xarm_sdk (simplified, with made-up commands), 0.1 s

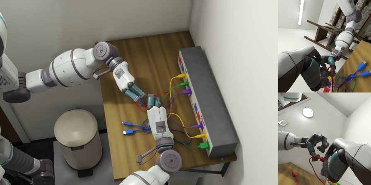R 589 83 112, 4 92 -39, 2 39 92, 0, tips 24 44 132, 27 70 135, 9 55 79. L 562 80 127, 61 -52 -60, 3 77 -64, 10, tips 24 -37 133, 26 -79 135, 9 -54 93. Base. Camera 418 -640 1205, 10 58 -81, 98 -18 -1
right.set_servo_cartesian([589.4, 82.6, 112.2, 112.8, -0.2, 177.6])
right.set_gripper_position(0)
right.move_thumb(24.2, 44.0, 132.3)
right.move_index(27.2, 70.0, 135.0)
right.move_middle(8.8, 55.4, 79.0)
left.set_servo_cartesian([562.4, 80.0, 127.1, -133.4, 29.0, -155.2])
left.set_gripper_position(68)
left.move_thumb(24.0, -36.7, 133.4)
left.move_index(26.1, -79.1, 135.2)
left.move_middle(8.7, -54.1, 92.8)
base.move(0.0, 0.0, 0.0)

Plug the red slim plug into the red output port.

right.set_servo_cartesian([589.6, 82.6, 112.2, 112.8, -0.3, 177.6])
right.set_gripper_position(3)
right.move_thumb(26.6, 53.2, 128.2)
right.move_index(28.9, 60.6, 129.8)
right.move_middle(8.8, 54.7, 79.6)
left.set_servo_cartesian([569.8, 75.6, 119.1, -133.4, 29.1, -155.2])
left.set_gripper_position(61)
left.move_thumb(24.0, -37.7, 132.4)
left.move_index(26.1, -77.1, 134.2)
left.move_middle(8.7, -55.1, 93.0)
